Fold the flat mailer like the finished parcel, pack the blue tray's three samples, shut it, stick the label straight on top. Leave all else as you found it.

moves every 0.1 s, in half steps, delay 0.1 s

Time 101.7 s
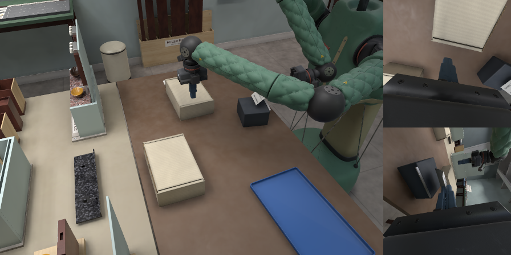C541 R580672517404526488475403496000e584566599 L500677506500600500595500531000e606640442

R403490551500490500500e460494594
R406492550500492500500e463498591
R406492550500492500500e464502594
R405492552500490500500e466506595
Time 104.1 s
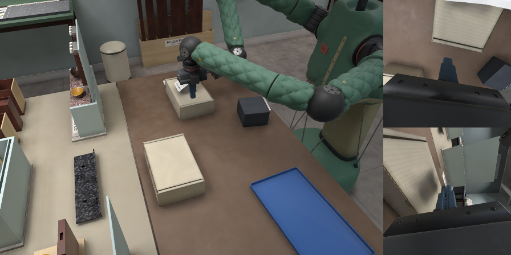C541 R501676546408525470476403492000e552600674 L499678506500600500595500531000e607640441

R503508499
R504520497
R507532499
R510536503e485528481
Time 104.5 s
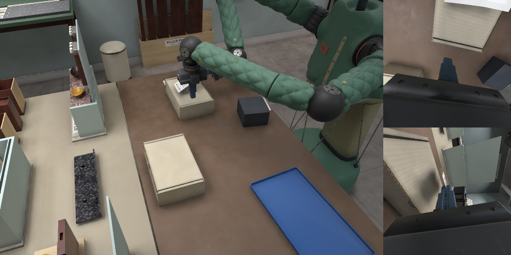C541 R501679546408525470476403492000e550603673 L499678506500600500595500531000e607640441

R512536504
R512528504
R510522503
R505512503500500500512
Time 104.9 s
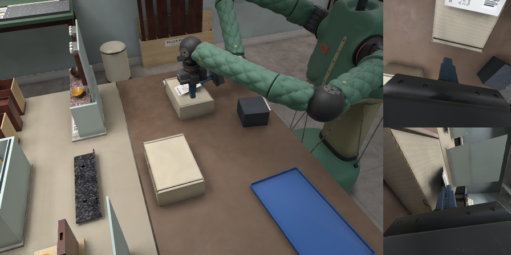C541 R503686546408525470476403492000e549607671 L499678506500600500595500531000e607640441

R504506502
hold
hold
R504496502
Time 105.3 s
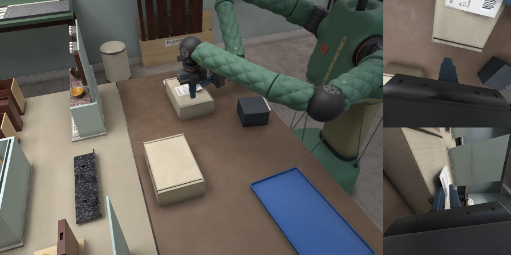C541 R504688546408526470476403492012e548608671 L499678506500600500595500531000e607640441

R507492504
R515490506
R530488511e501498498
R540490514e502496501
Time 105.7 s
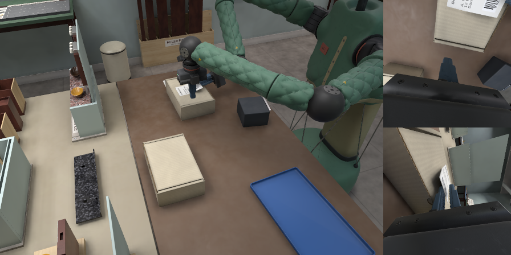C541 R506687547408526470476403492012e549607672 L499678506500600500595500531000e607639441

R529492509
R512496504
hold
hold
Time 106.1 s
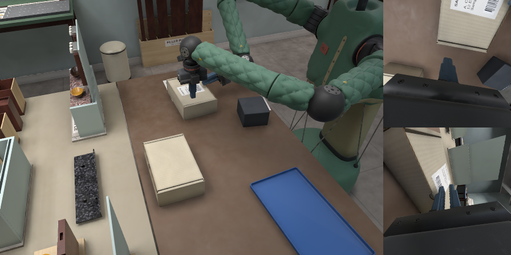C541 R511686549408526470476403492012e549606672 L499678506500600500595500531000e607640441

hold
hold
R504496502
hold
hold
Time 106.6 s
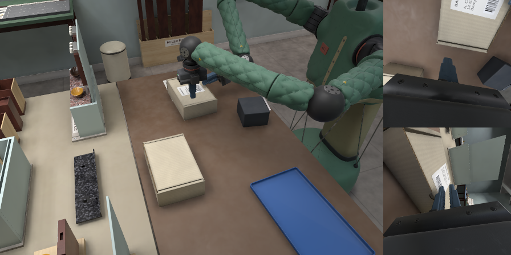C541 R511686549408526470476403492012e549606672 L499678506500600500595500531000e607640441

R502496501
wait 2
R525480534503500490500 L498506555499498502500
R547464565507498481538e532466573 L493514609e449512559
R546452589507498479500e547456597 L492516640499498502500e439510574
R529454592508498477500e552462604 L493518634499496502500e440512575
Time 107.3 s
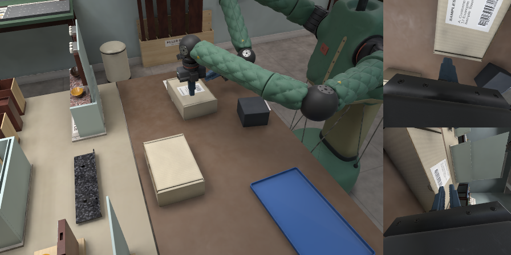C541 R517682558411534470468406489012e556598687 L498680521500600499595500532000e599640450

R507456590508498477500e549496618 L494540614499496502500e449526568
R490456587509498478500e548522624 L497558591501496503500e459536557
R482456590509498478500e556514617 L501556555
R483454588507498479500e561502600 L502534517
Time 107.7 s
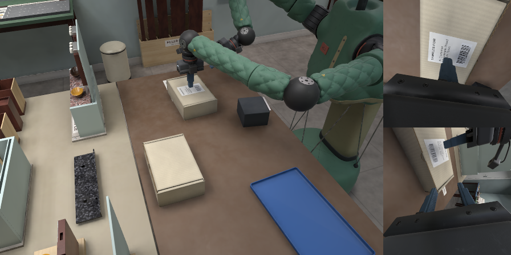C541 R517672577419550471453414483050e569598713 L497690544498600499594502535000e592644460

R486452587507498479500e553526598 L505512498
R486456578508498480500e543534581 L505502498500500500500
R489474551505500487500 L503492499
L501482498501500498540
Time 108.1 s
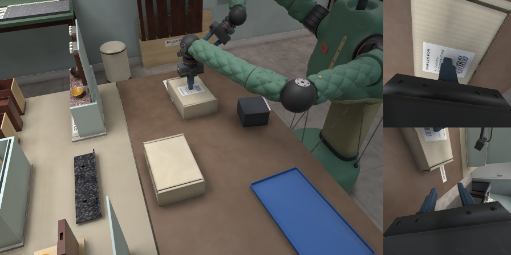C541 R513663595428563473441423478050e580601731 L497692545498600499594503535000e591645460

L502478496500500500540
L504484497500500500540
L503492499500500500540
L503500499500500500526
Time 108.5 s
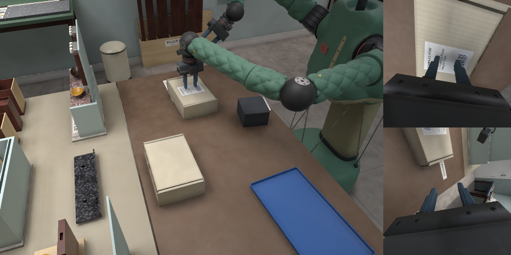C541 R513663596428564473440423478050e580601731 L497690545498600499594502535055e591644460

L503504499
L503506499
L503510499
R503496499 L504514497
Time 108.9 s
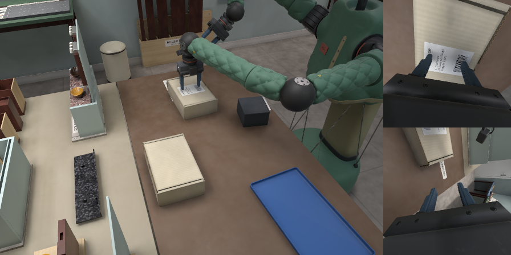C541 R513663596428564473440423478050e580601731 L497691545498600499594502535070e591645460

L504510497
L503502499
L503484499
L503466499
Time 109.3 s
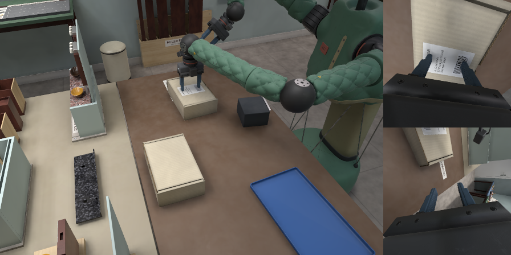C541 R513663596428564473440423478050e580601731 L497692545498600499594503535070e591645460

L503468499
hold
hold
L501496498
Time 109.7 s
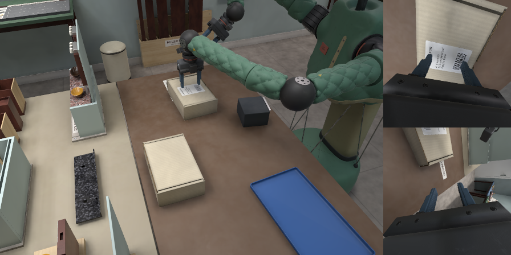C541 R513663596428564473440423478050e580601731 L497688545498600499594502535070e591644460

hold
hold
L504496497
R502498496 L505496496
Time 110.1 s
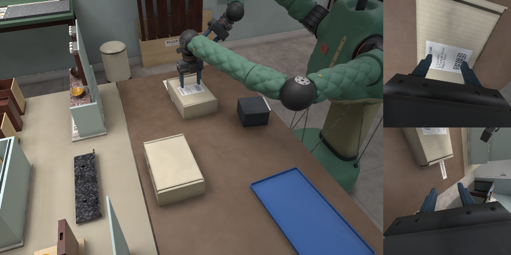C541 R513663596428564473440423478050e580601731 L497688545498600499594502535070e591644460

hold
hold
L503496499
hold
L510472481e505490494
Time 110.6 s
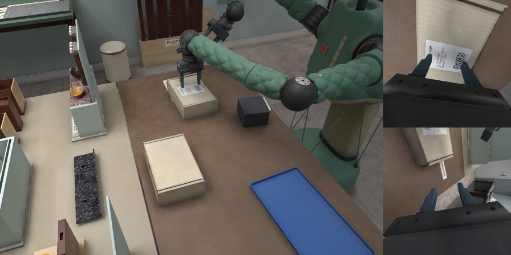C541 R513663596428564473440423478050e580601731 L497688545498600499594502535070e592644460

L524430449e521472473
L543408418e541466447
L562422404e558476429
L573444398e565486423
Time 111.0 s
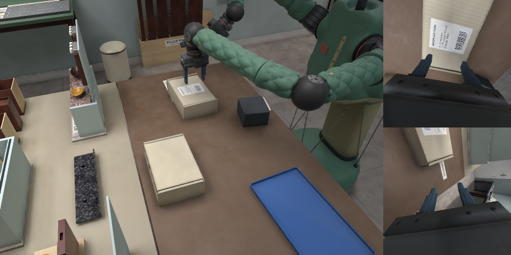C541 R513663596428564473440423478050e580601731 L505673530498600499594503535070e601636448

L581454393
L581462398
L582462394e583502424
L567470415e565500444
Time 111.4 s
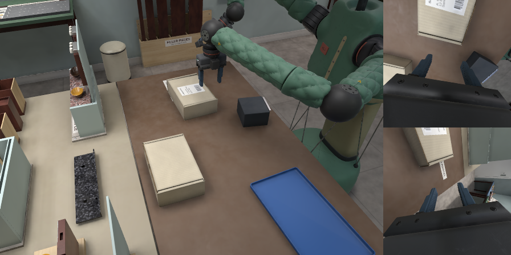C541 R513663596428564473440423478050e580602731 L522664507498600499594503535070e620635429

L535484459
hold
hold
hold
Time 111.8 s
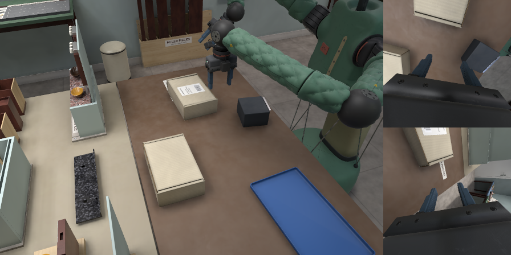C541 R513663596428564473440423478050e580602731 L526662502498600499594502535070e624634426

hold
hold
hold
hold
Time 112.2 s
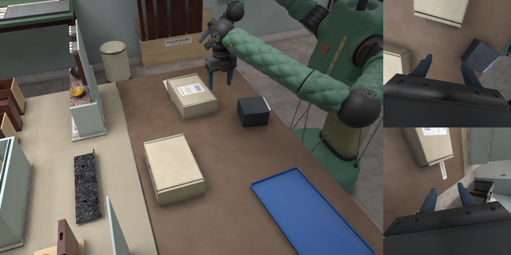C541 R513663596428564473440423478050e580602731 L527662502498600499594502535070e624634426

hold
hold
hold
hold
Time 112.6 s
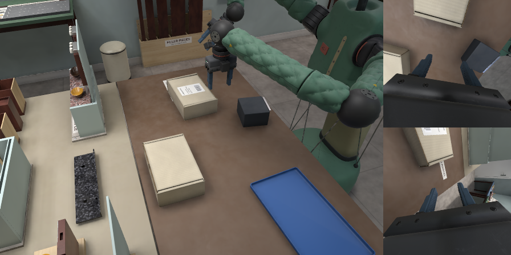C541 R513663596428564473440423478050e580602731 L526662502498600499594502535070e624634426

hold
hold
hold
hold
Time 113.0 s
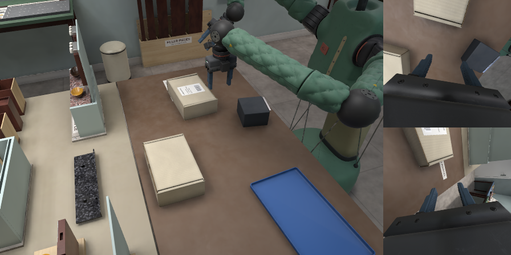C541 R513663596428564473440423478050e580602731 L526662502498600499594502535070e624634426

done
